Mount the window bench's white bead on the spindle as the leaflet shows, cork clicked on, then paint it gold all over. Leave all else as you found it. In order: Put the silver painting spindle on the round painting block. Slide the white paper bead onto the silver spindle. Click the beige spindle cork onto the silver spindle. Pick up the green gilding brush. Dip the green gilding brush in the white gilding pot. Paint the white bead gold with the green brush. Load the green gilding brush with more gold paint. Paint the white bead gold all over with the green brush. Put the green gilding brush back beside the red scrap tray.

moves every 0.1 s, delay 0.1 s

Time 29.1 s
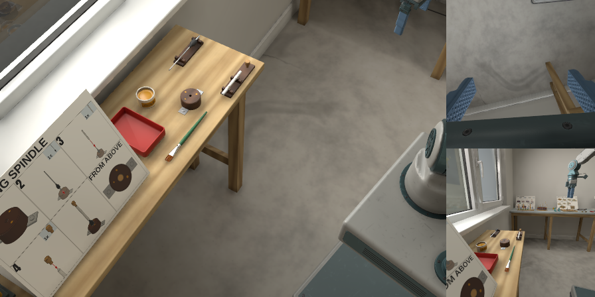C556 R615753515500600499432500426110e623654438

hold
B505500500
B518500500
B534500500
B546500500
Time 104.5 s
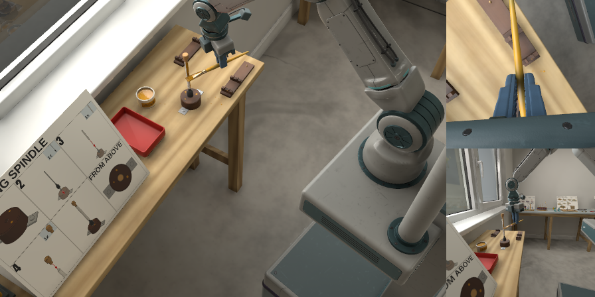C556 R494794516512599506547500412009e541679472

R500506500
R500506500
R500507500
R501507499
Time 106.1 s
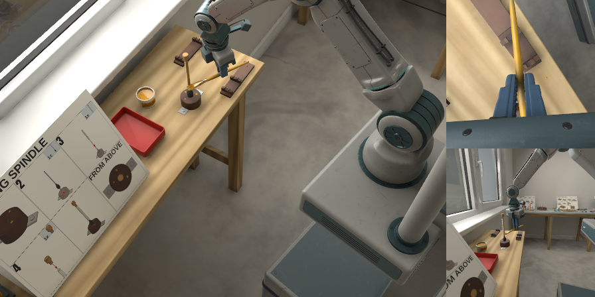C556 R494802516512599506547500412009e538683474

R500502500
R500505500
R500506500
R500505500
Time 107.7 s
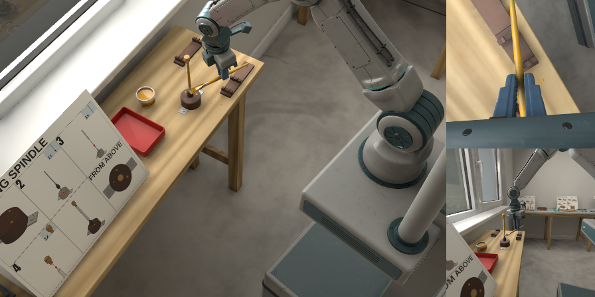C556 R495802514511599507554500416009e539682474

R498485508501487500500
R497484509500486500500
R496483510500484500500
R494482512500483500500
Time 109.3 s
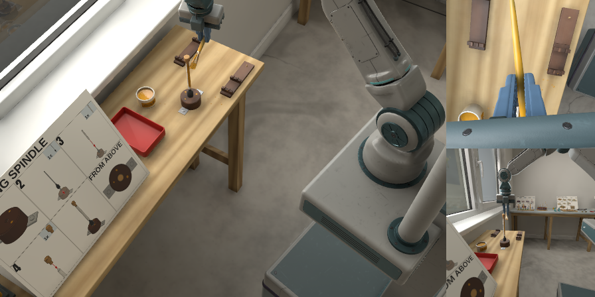C556 R481781528504599513596500471009e545681480

R497500501
R497500501
R498500501
R498500500
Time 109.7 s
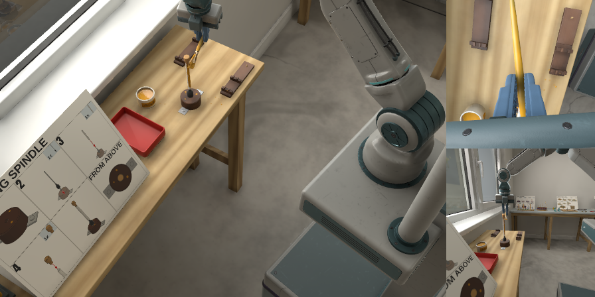C556 R480781529504599513596500471009e544682480

R497500501
R497500501
hold
hold
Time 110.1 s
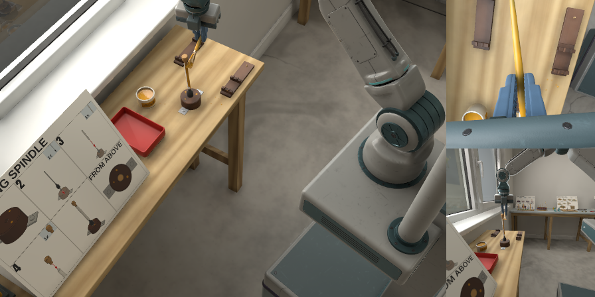C556 R479781529504599513596500471009e544683480

hold
hold
R500501500
R499501500
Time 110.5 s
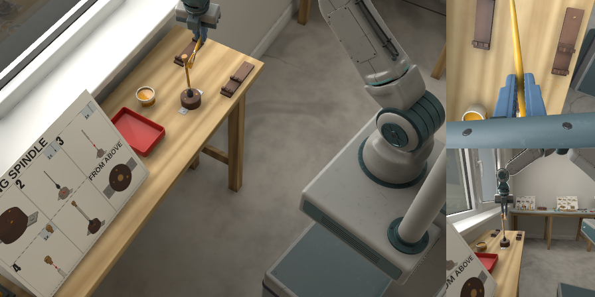C556 R479781529504599513596500471009e544683480

R499502500
hold
R500500500
R500498500
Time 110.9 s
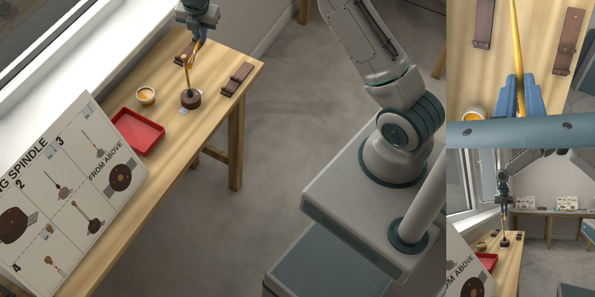C556 R479782529504599513596500470009e543683480

R499497500
R500496500
R500496500
R500497500
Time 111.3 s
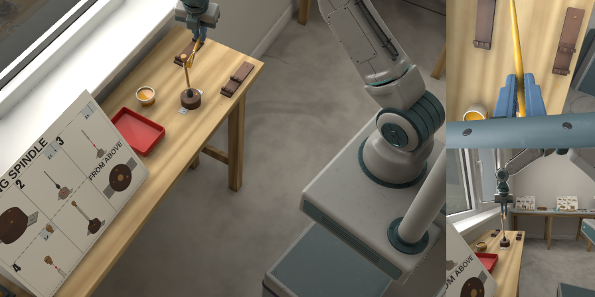C556 R479780529504599513596500470009e543683480

R500500500
R500502500
R500504500
R500504500
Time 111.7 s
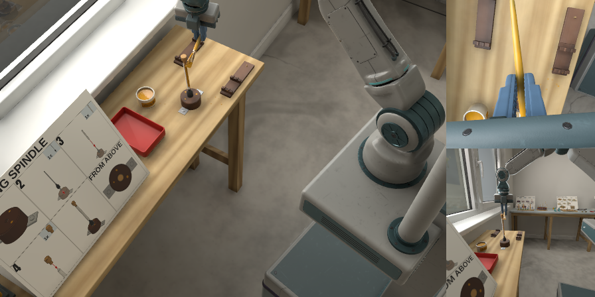C556 R479781529504599513596500471009e543683480

R501504500
R501504500
hold
R501501500
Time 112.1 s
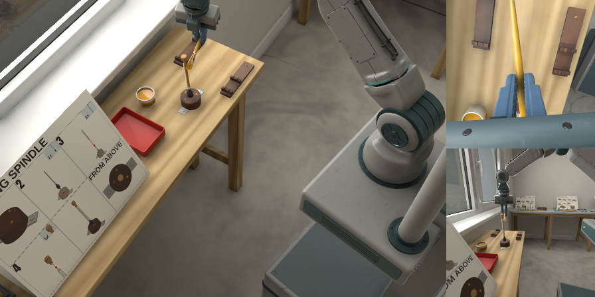C556 R479782529504599513596500471009e543683481

R502499499
R502499499
R502500500
R502500500
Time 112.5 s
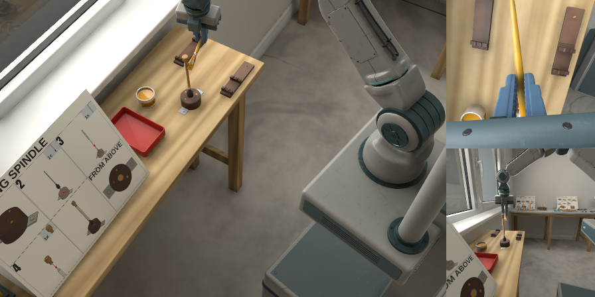C556 R480782529504599513596500471009e544683480

R503500500
R503500499
R502500499
R502499499
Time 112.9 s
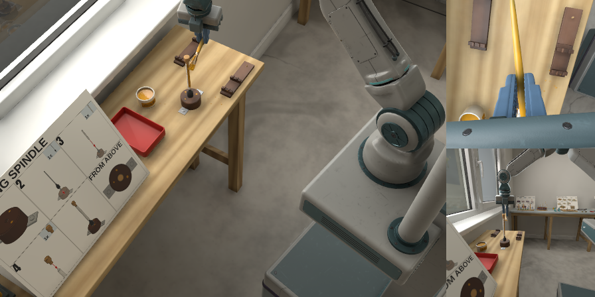C556 R481782529504599513596500471009e544682480

R500499500500497500500
R498499502500493500500
R495499503500490500500
R493499503500489500500
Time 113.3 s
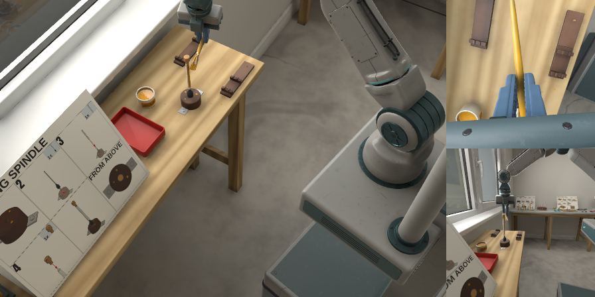C556 R480782529503599513598500479009e545682481

R491499503500487500500
R489500503500485500500
R487499503500484500500
R487499503500484501500
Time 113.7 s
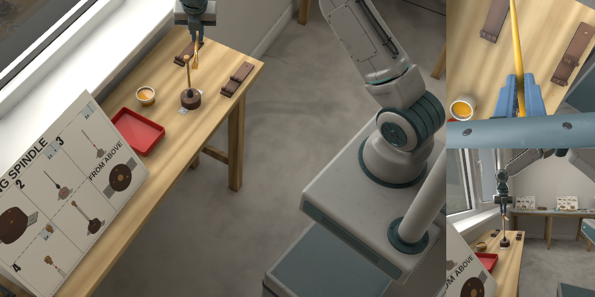C556 R475782530500599513600499500009e544685483

R486499502500483501500
R486499501501483500500
R485498499501484500500
R485499498500485500500
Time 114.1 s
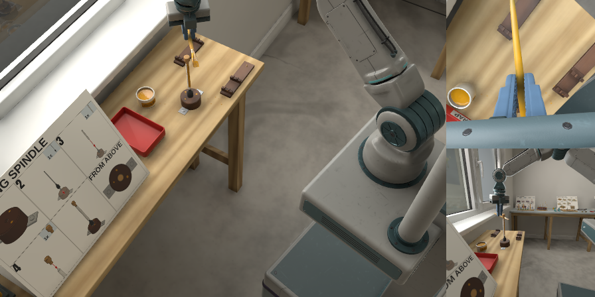C556 R469781531497599514597500525009e543688485

R487499498500486500500
R488499498500487500500
R489499497500489500500
R491500497500492500500
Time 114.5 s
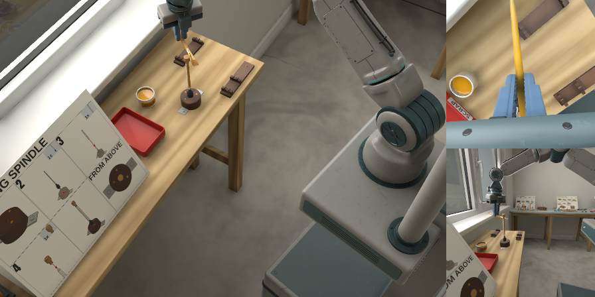C556 R464781530495599512590500543009e541691487

R493500498500496501500
R496499498
R498500499500500500500
R498500499
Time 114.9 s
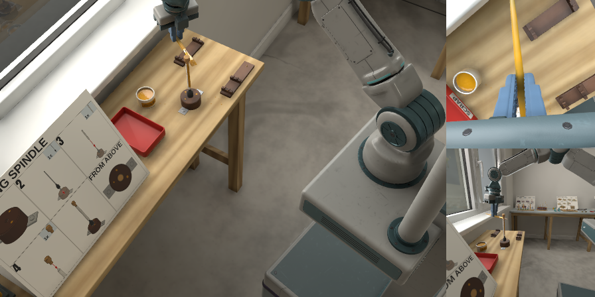C556 R462781529493599512589500546009e540692487

R498500499
R498500498
R498500498
R498500499
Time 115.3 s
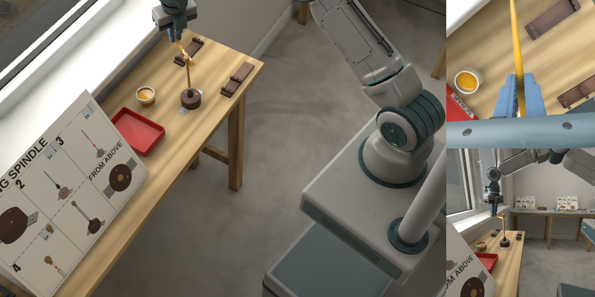C556 R461781528494599512589500546009e539693487

R498500499
R498499499
hold
hold
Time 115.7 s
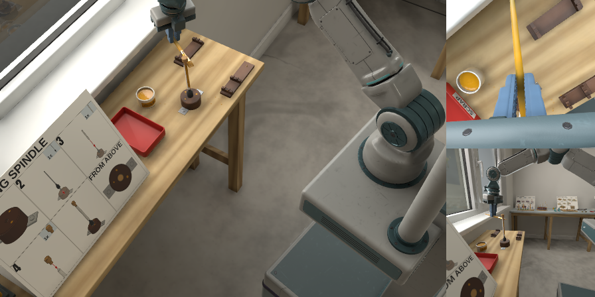C556 R460781528494599512589500546009e539693486

R500500500
hold
hold
R500501500
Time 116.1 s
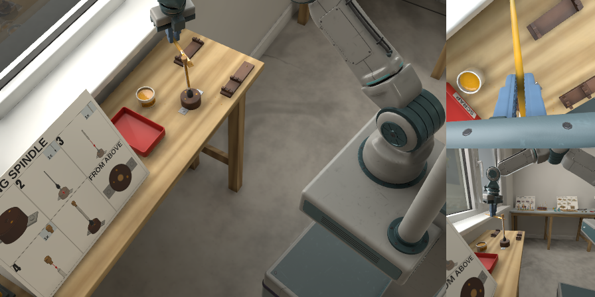C556 R460781528494599512589500546009e539693486

R499502500
R499502500
R499501499
hold
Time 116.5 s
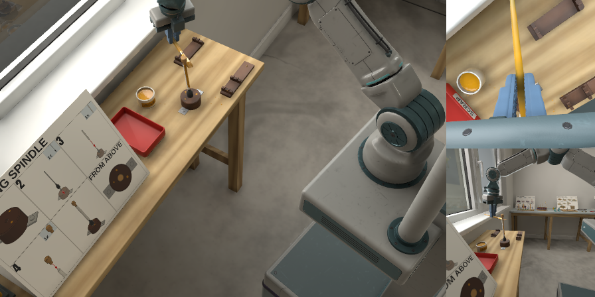C556 R459782528494599512589500546009e538693486

R500498499
R500497500
R500496500
R499496500
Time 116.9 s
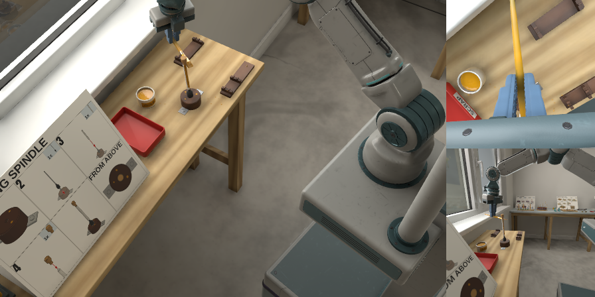C556 R459781528494599512589500546009e539693486

R500497500
R500500500
R500502500
R500504500
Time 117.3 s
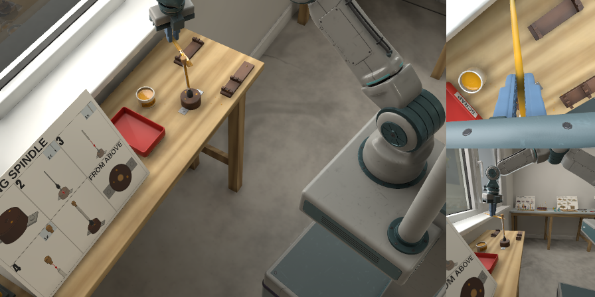C556 R459780528494599512589500546009e539693486

R500504500
R501504500
R501504500
hold
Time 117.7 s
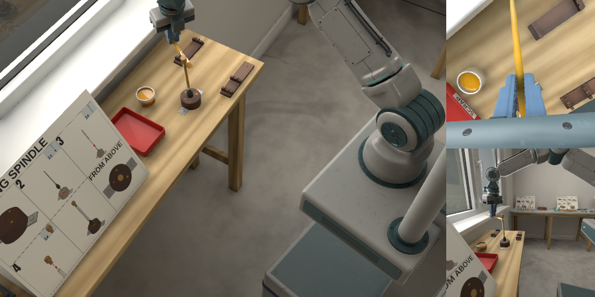C556 R459782528494599512589500546009e538694486

R501500501
R502499501
R502500501
R502500501
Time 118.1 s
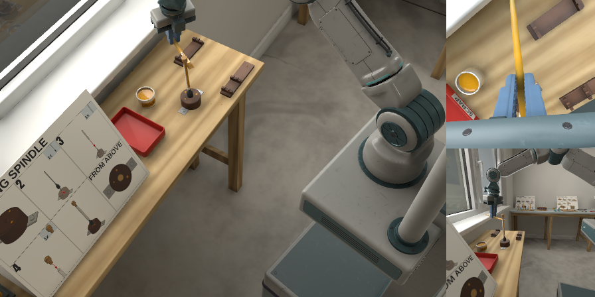C556 R460782528494599512589500546009e539693487

R502500501
R502499502
R502499501
R502500501
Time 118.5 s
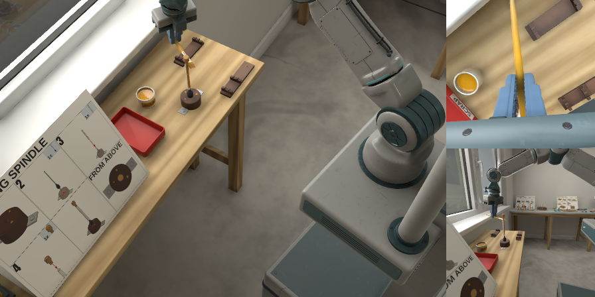C556 R461782529494599512589500546009e539693487

R504500501500501500500
R510499503500506500500
R516498505499511500500
R519497505499514500500
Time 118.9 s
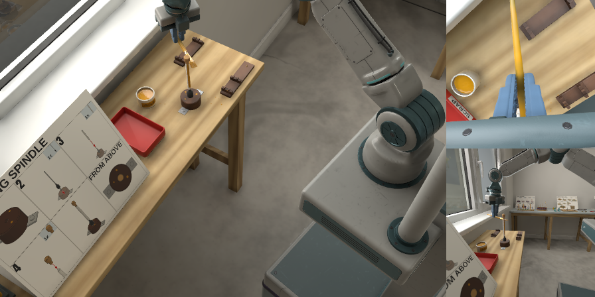C556 R465782530494599512592500539009e541691487

R520497504500515499500
R520497501500515499500
R520496499499515500500
R519496499499513500500
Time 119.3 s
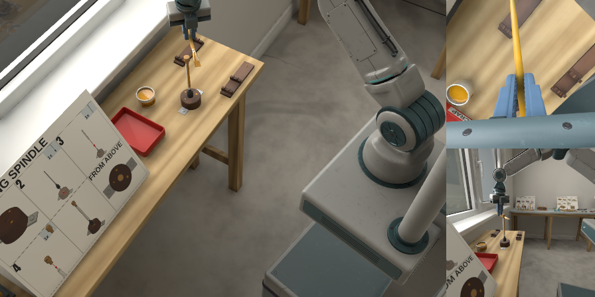C556 R473781531498599513599500517009e545686485

R516495498500511500500
R517495496500512499500
R519493494499514500500
R520493492499514500500
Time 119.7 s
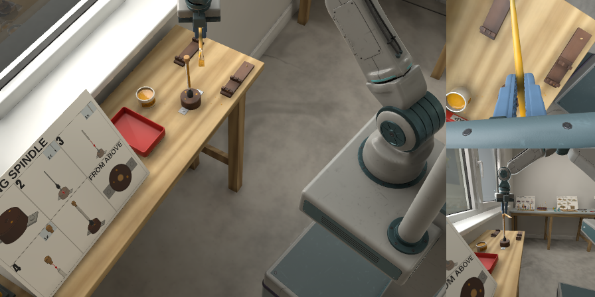C556 R481778529500599512600500498009e549680482

R520493491499514500500
R518493489500515499500
R517492488500515500500
R516492486499515500500
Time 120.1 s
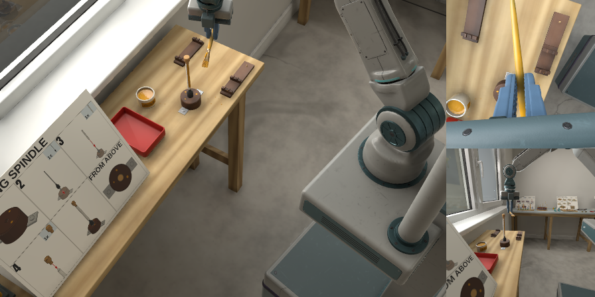C556 R489775524503599512597500477009e553674477

R515492486499515500500
R513492485499515500500
R511492484499514500500
R510493483500514499500
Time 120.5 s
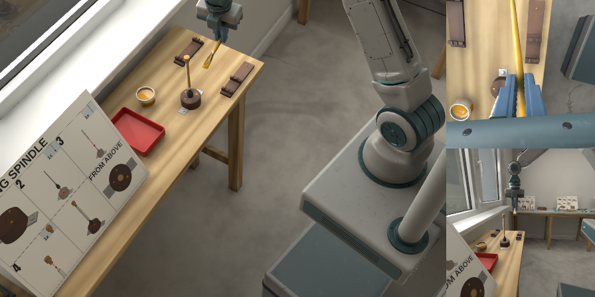C556 R495772518505599510590500456009e556669471

R508493483500514500500
R506493485499513500500
R505494487499511500500
R504495487499512500500
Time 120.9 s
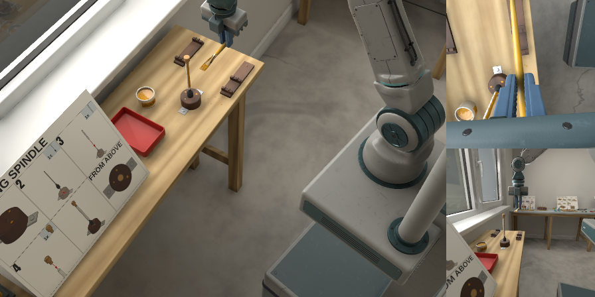C556 R497769512507599509580500439009e558665466

R503495484500514500500
R502494483500515500500
R501494483499515500500
R499496483499514500500
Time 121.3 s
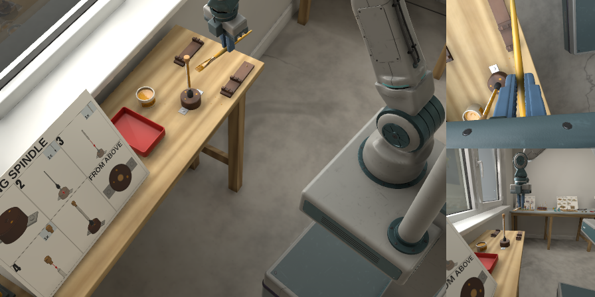C556 R498767504508599507565500424009e559663462

R498496485500513500500
R499497491500509500500
R500498497
R500500500
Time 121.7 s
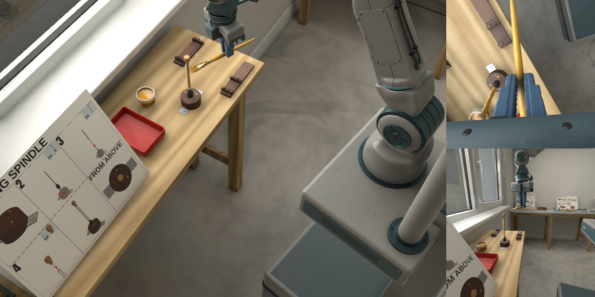C556 R498765500509599505554500416009e559662460

hold
R500503501
R500516505500501500500
R499531510500502499500
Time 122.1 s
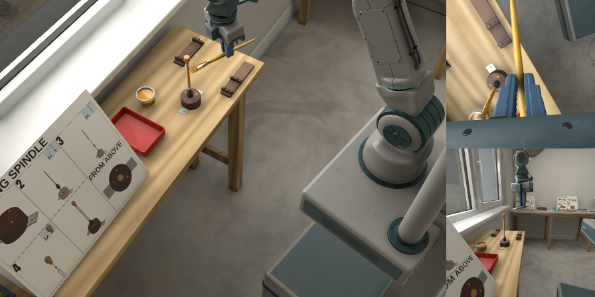C556 R498768501509599505553500416009e557663461

R498540513501502499500e479517512
R497542514501502500500e477519513
R496543515501502500500e477522517
R496543517501502499500
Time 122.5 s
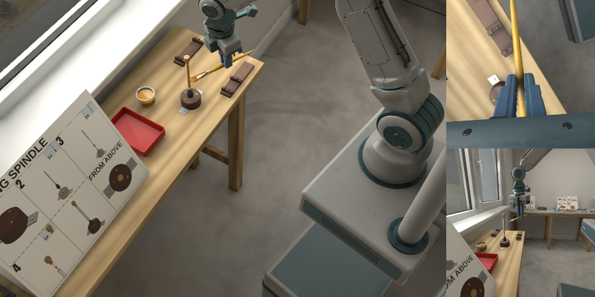C556 R497786507510599506551500414009e548671467

R496538515501502499500
R497529511501503500500
R497521509501503500500
R498516508
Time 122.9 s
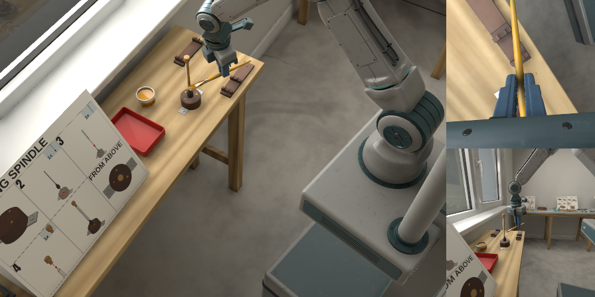C556 R495799512512599506547500412009e541680473

R498509505500501500500
R499503503
R499500502
R499500502
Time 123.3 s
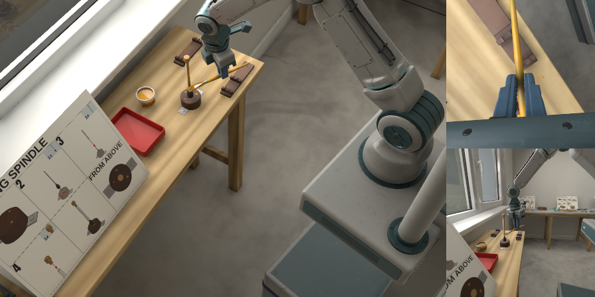C556 R495802514512599506547500412009e539682475

hold
R500499501
R499499501
hold
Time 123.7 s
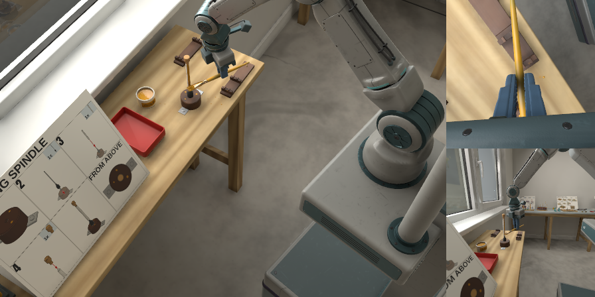C556 R494802515512599506547500412009e539682475

R500500501
R500500501
hold
hold
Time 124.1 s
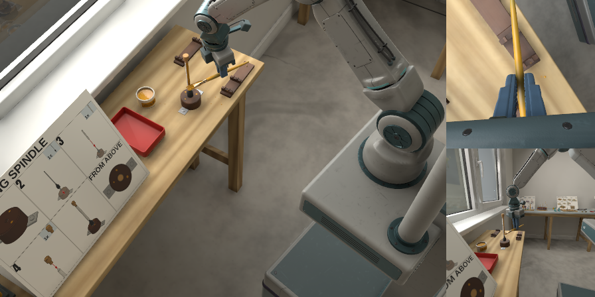C556 R494802515512599506547500412009e539683475

R500500500
hold
hold
hold
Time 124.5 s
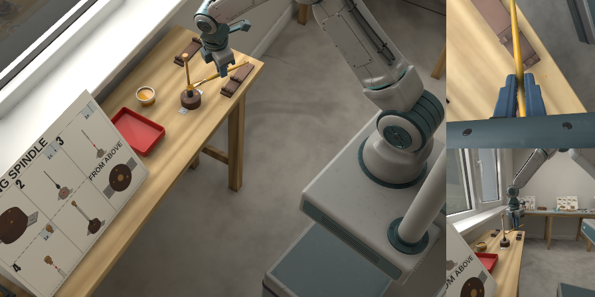C556 R494802515512599506547500412009e539683475

hold
hold
hold
hold
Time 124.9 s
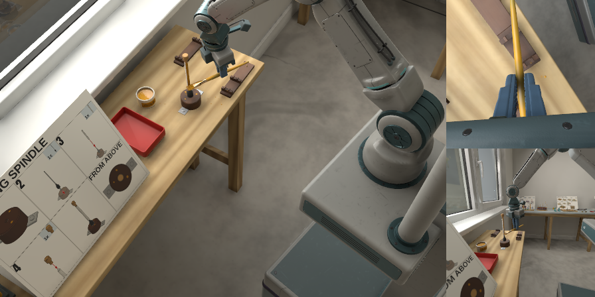C556 R494802515512599506547500412009e539683475

R500501501
R500503501
R500505501
R500506500
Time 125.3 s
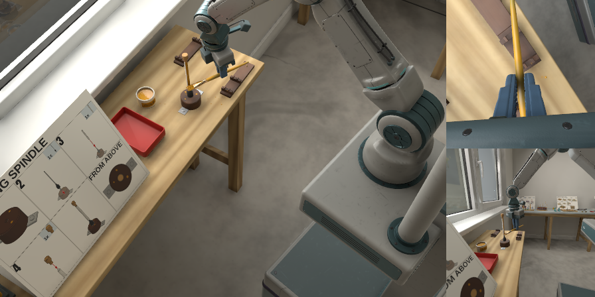C556 R494803515512599506547500412009e539683475

R500506500
R500505500
R500504500
R500503500
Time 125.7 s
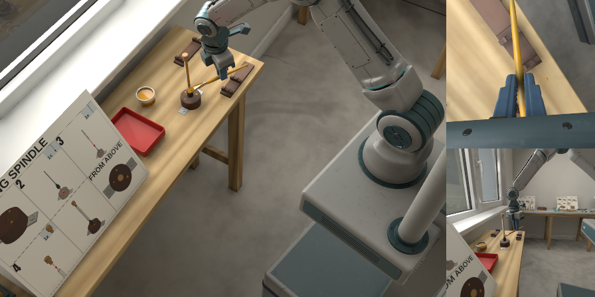C556 R494805515512599506547500412009e538685476

R500500500
R500497500
R500496500
R500497500
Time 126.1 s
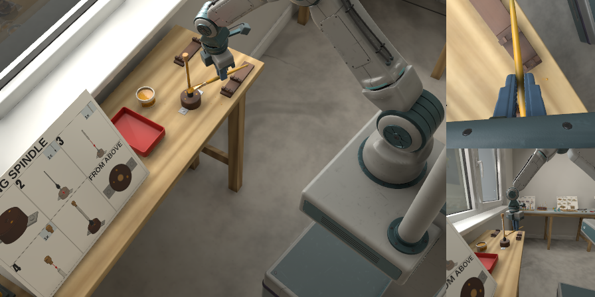C556 R494805515512599506547500412009e538684476

R500500500
R501502500
R501503500
R500503500
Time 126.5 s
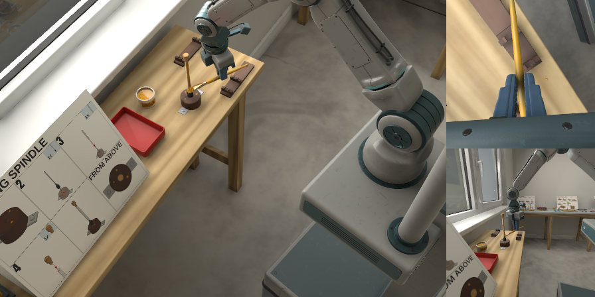C556 R494805515512599506547500412009e538684476

R500502500
R500501499
R501500499
hold
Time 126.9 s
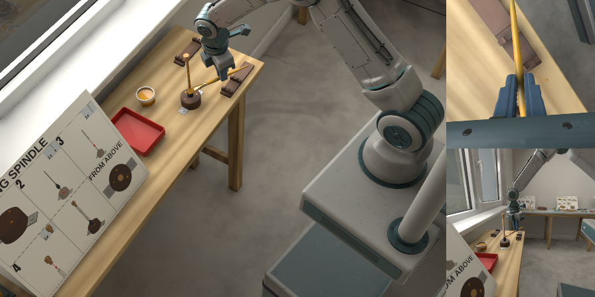C556 R494806515512599506547500412009e538685476

R501500499
hold
R500499498
R501499498500501500500
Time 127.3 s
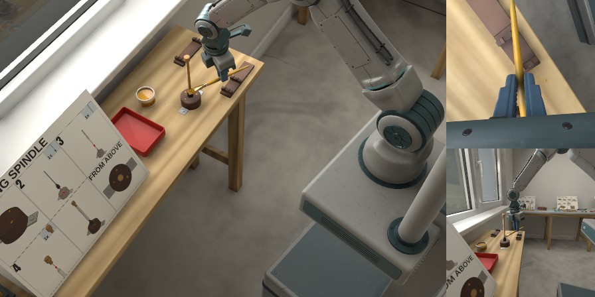C556 R494806514512599506547500411009e538684476

R503496493500503500500
R505493488500506500500
R505489484500510500500
R504487484500512500500
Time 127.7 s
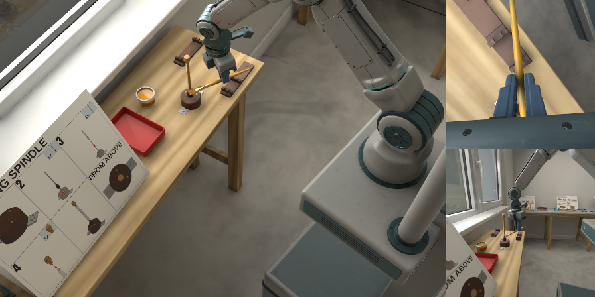C556 R496803510512599505538500408009e539681472

R503485484500513499500
R502484483499515499500
R500483482499516500500
R499482483500516500500
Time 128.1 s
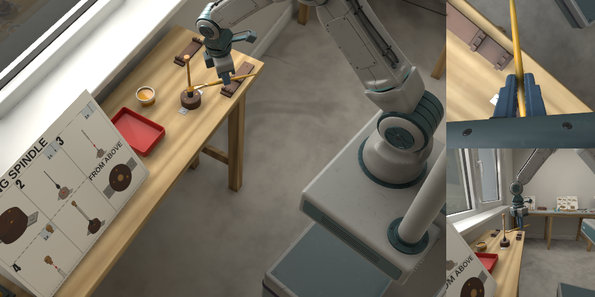C556 R497796503514599502518500402009e541676467

R498481484500517500500
R496481485500517500500
R496482487499516500500
R496483489499515500500
